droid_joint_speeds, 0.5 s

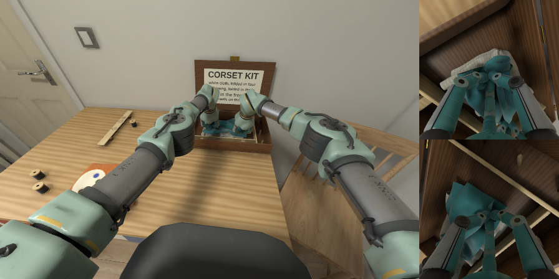R joints 84 7 -94 46 -128 76 21, 740 -82 44, 41 1 -91, -91 -2 -41, 2, tips 0 -6 147, 8 7 147, -8 6 147. L joints 83 -9 -92 7 -118 71 1, 769 79 43, 41 1 -91, 91 2 41, 2, tips 0 7 147, 4 -7 145, -12 -4 146. Torso joints 312. Base. Camera 111 8 553, 73 8 -68, 11 -99 0

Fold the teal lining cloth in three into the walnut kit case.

[0.00, 0.00, 0.00, -0.01, 0.00, 0.00, -0.01, 0.93, 0.000, 0.000, 0.000, 0.000, 0.000, 0.000, 0.000, 0.000, 0.000, 0.00, 0.00, 0.01, 0.01, -0.01, 0.00, 0.00, 0.95, 0.000, 0.000, 0.000, 0.000, 0.000, 0.000, 0.000, 0.000, 0.000, -0.001, 0.000, 0.000, 0.000]
